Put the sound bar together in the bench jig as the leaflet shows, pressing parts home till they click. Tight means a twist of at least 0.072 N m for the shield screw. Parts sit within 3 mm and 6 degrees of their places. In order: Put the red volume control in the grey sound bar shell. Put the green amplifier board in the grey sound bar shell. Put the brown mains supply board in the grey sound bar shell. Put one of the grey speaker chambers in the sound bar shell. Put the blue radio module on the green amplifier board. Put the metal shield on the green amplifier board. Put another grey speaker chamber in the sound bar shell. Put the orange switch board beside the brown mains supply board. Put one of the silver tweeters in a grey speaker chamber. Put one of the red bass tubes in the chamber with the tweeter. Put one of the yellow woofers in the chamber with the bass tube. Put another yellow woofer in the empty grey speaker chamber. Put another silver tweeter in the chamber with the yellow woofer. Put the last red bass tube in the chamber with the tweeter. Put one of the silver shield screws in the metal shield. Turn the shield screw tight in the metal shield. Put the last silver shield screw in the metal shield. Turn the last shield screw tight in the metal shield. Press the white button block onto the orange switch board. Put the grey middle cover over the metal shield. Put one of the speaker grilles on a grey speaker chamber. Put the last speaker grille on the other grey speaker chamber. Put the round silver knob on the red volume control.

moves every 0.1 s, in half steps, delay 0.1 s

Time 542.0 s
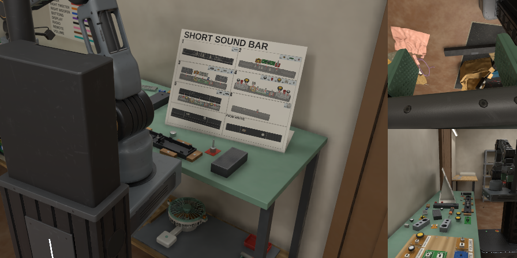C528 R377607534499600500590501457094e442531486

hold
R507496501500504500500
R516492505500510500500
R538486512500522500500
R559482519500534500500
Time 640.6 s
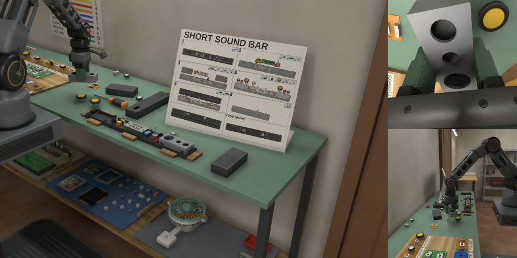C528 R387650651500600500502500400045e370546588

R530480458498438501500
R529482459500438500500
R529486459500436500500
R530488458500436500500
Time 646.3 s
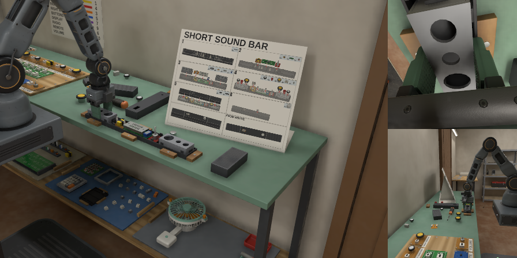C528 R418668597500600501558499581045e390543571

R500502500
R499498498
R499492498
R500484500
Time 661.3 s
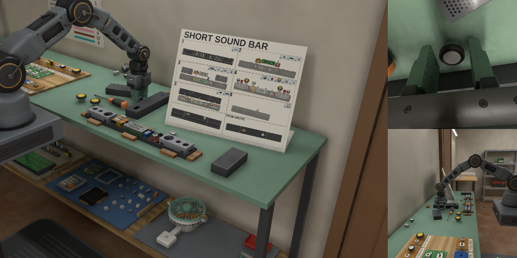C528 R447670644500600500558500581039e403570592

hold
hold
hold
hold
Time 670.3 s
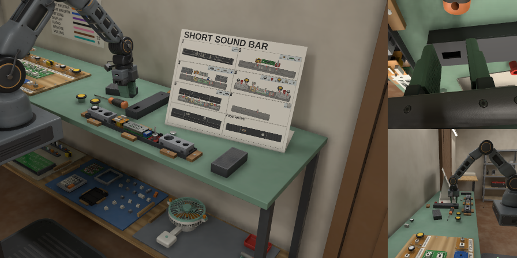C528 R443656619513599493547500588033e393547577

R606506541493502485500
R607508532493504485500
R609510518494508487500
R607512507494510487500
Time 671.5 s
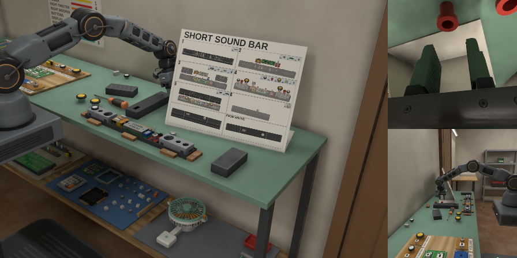C528 R488660625528594480558500581033e414579586

R498504501
R498508501
R497514502
R497518502
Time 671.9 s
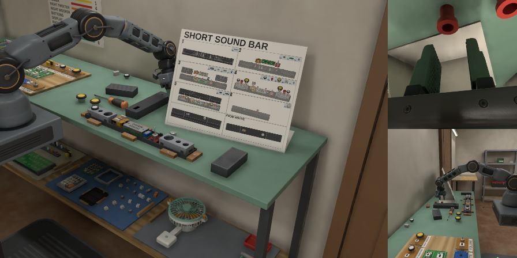C528 R488661625528594480558500581033e414580586

R497522502
R498520501
R500514500
R500508500
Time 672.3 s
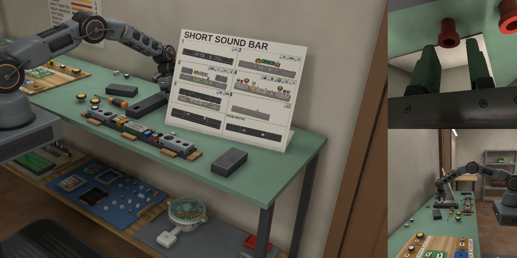C528 R488666626528594480558500581033e415582587

hold
R500502500
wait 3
R499502498500500500467
R500502497
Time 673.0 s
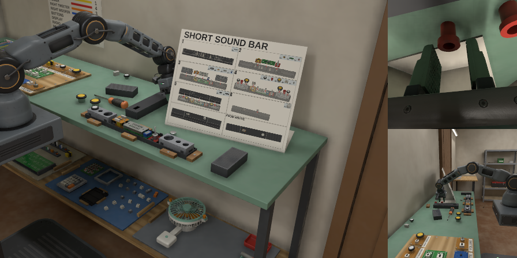C528 R488666626528594480558500581033e415583587

hold
hold
R498494501500498500500
R494486505500494500500
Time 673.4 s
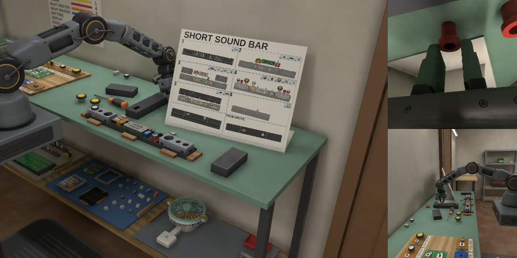C528 R488667625528594480558500581023e415583587

R482472509501486502500
R469460512501478502500
R452448510501470502500
R435444508501466502500
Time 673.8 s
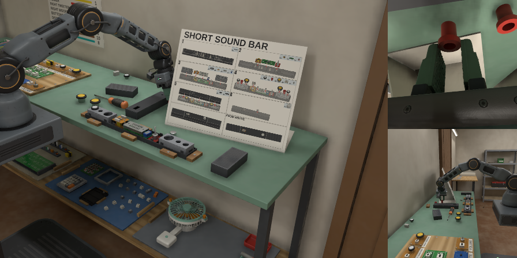C528 R483660627530594484548500588023e412576586

R419448498500470503500
R410456487500476503500
R406468475501484504500
R405480464
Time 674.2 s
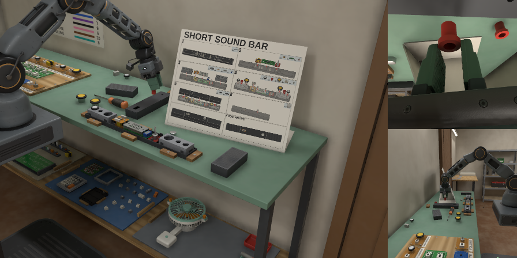C528 R468650627532594490530500596023e401557582

R405494455500502503500
R408502448500510503500
R410510444498516501500
R411514440498522501500
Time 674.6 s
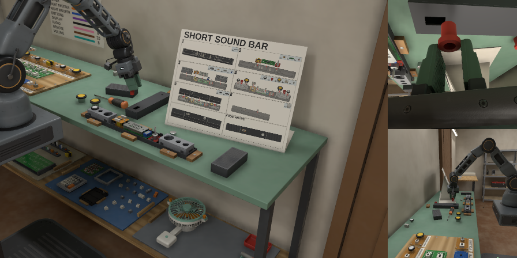C528 R447648617530595491529500596023e389544575

R415520438499526498500
R419524437499530498500
R430524444499528498500
R443522454498524497500
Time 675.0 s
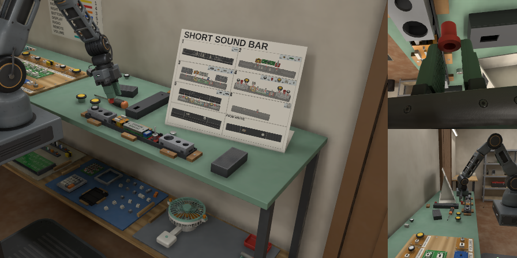C528 R427653603529595485548500588023e381538570

R461516467498518497500
R477510480499512498500
R490504490
R495502497
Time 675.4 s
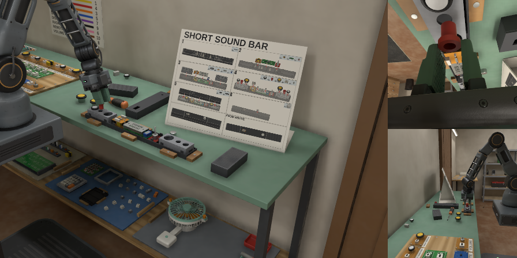C528 R420655597528594481557500582023e379537569

hold
R500500500
hold
R502500499500502500500
hold
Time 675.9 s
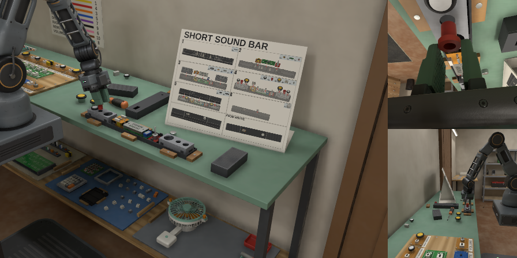C528 R419656596528594480558500582023e378537569

R500500500
hold
R498504501
R500506500
R500508500
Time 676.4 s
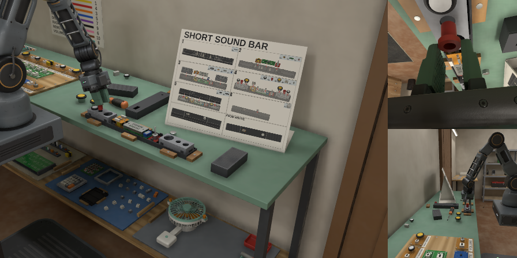C528 R419656596528594480559500581023e379537570

R500510500
R500510500
R500508500
R500508500
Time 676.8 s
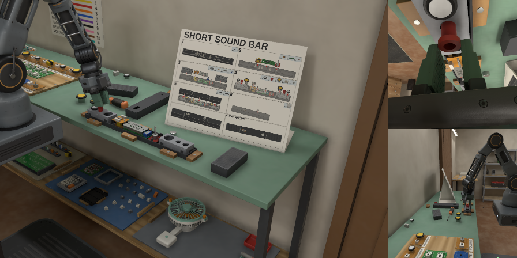C528 R419658596528594480559500581023e380538571

hold
hold
R500506500
R500504500
R500502500
R500500500
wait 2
R499502498
R499504498
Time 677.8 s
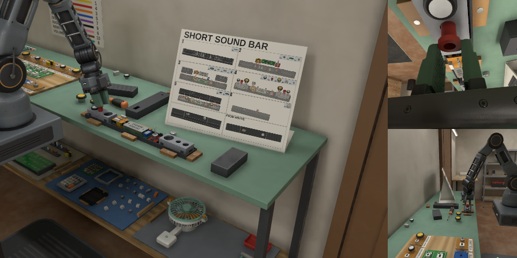C528 R419658596528594480559500581023e380538571

R500506500
hold
R500502500
hold
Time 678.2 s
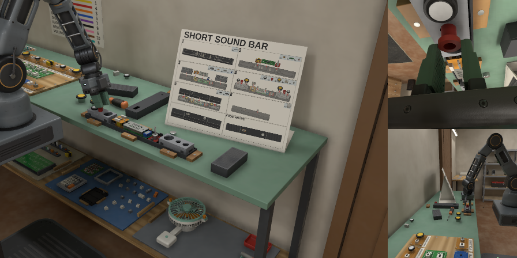C528 R419659596528594480559500581023e380538571

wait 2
R500502500
R500506500
R500510500
R502514499
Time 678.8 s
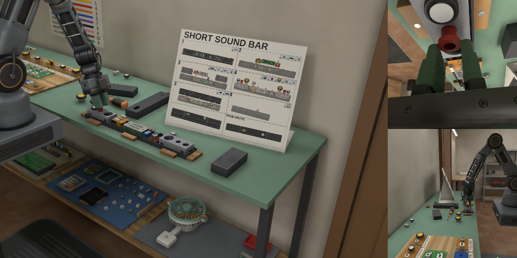C528 R419659596528594480559500581023e380539572

R502520499
R502522499
R500520500
R502524499
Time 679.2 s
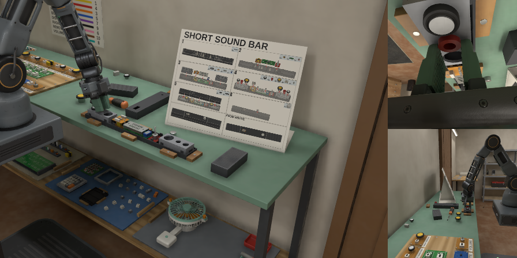C528 R419663596528594480559500581023e382540574

R502528499
hold
R502522499
R500516500
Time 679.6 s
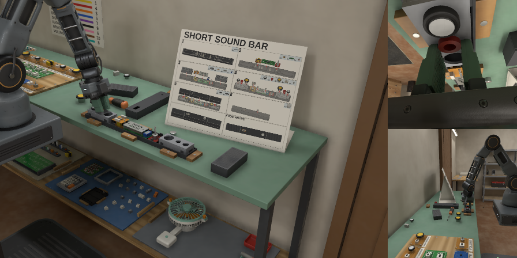C528 R419663596528594481559499581023e383541575

R500508500
R498500501
R498496501
R500494500
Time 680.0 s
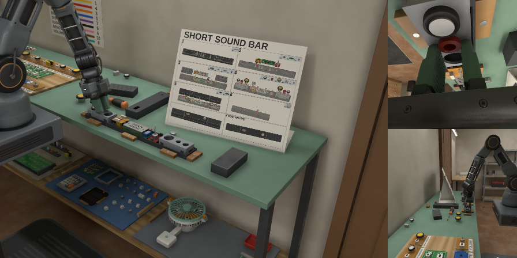C528 R419663596528594480559499581023e382541574

hold
hold
R500498500
hold
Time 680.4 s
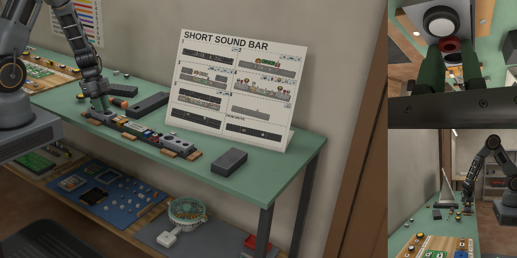C528 R419662596528594480558500581023e382540574

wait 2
R500502500
hold
R500502500
R500504500
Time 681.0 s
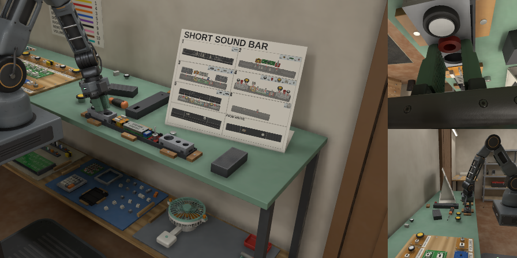C528 R419662596528594480559500581023e382540574

hold
R501502502500500500510
R500502500500500500509
hold
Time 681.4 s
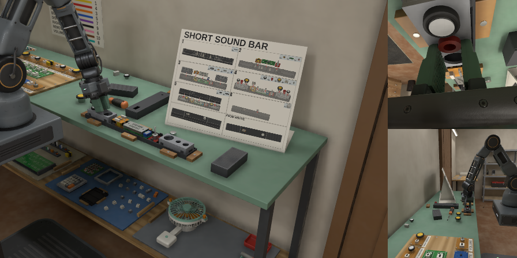C528 R419663596528594480559500581023e382541574

hold
R503500500
R503494500
R500488500
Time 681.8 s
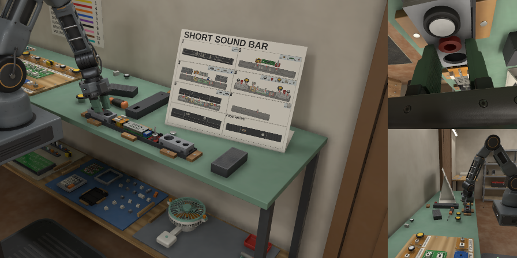C528 R419663596528594480559500581032e382541574

R499482498
R500478500
R500478500
R500484500
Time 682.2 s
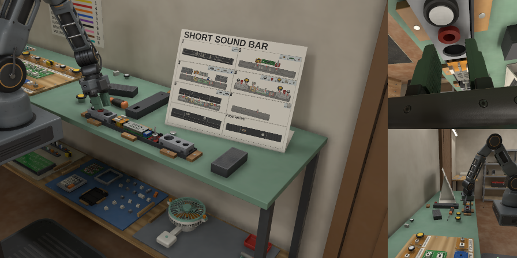C528 R419659596528594480559500581032e380539572

R500492500
hold
hold
R493498511501500502522
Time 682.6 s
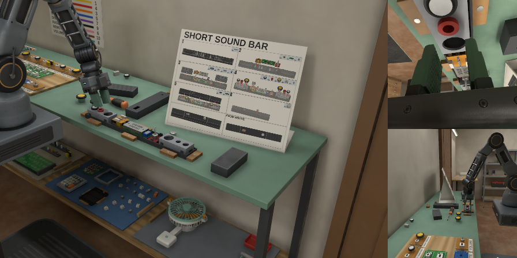C528 R419657596528594480559500581032e379538570

R483496524504500505500
R468494543505500509500
R455496562508500514500
R443502579511500517500
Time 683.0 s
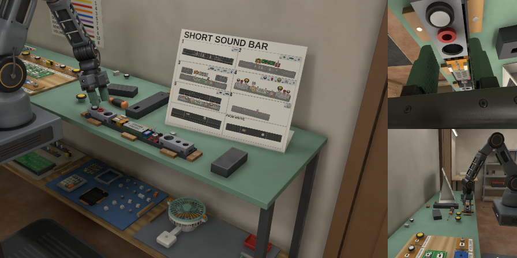C528 R417657599526595482559500581039e378538571

R436506589514500517500
R431510596515500519500
R431514596515500522500
R438516585512498518500
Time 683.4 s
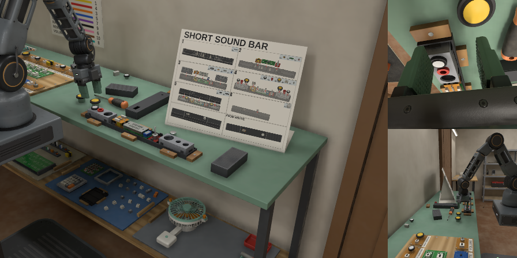C528 R402657619513599491559500581054e374540578

R448516572511500514500
R463514550509500511500
R478512530506500508500
R491508515
